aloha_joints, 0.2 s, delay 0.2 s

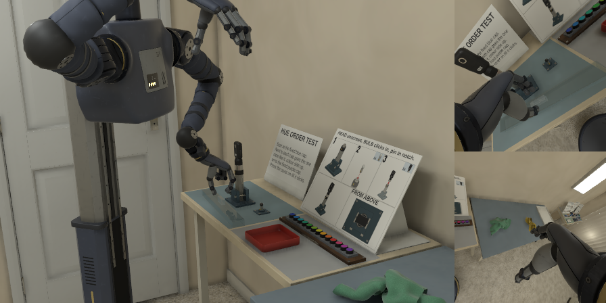R joints 115 67 -72 118 -91 98 -130, 449 -284 605, 0 0 -100, 100 0 0, 96, tips 15 -12 123, 21 106 124, 4 106 125, -13 107 122, -28 104 102. L joints -10 68 -78 130 -28 -86 135, 163 319 71, 0 0 -100, -75 -66 0, 32, tips 15 -23 125, 24 -70 125, 7 -71 125, -10 -40 66, -22 -39 59. Torso joints 920. Base. Camera 944 -1421 705, -38 89 -25, 92 39 -4
[-0.174, 1.188, -1.360, 2.272, -0.487, -1.508, 2.350, 0.34, 0.015, -0.023, 0.125, 0.024, -0.070, 0.125, 0.007, -0.071, 0.125, -0.010, -0.040, 0.066, -0.022, -0.039, 0.059, 2.004, 1.170, -1.259, 2.055, -1.590, 1.711, -2.271, 1.00, 0.015, -0.012, 0.123, 0.021, 0.106, 0.124, 0.004, 0.106, 0.125, -0.013, 0.107, 0.122, -0.028, 0.104, 0.102, 0.920, 0.000, 0.000, 0.000]

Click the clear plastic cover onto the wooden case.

[-0.174, 1.188, -1.362, 2.267, -0.488, -1.503, 2.345, 0.33, 0.015, -0.024, 0.124, 0.024, -0.070, 0.125, 0.007, -0.071, 0.125, -0.010, -0.040, 0.065, -0.022, -0.039, 0.059, 2.003, 1.171, -1.260, 2.055, -1.591, 1.711, -2.271, 1.00, 0.015, -0.012, 0.123, 0.021, 0.106, 0.124, 0.004, 0.106, 0.125, -0.013, 0.107, 0.122, -0.028, 0.104, 0.102, 0.920, 0.000, 0.000, 0.000]
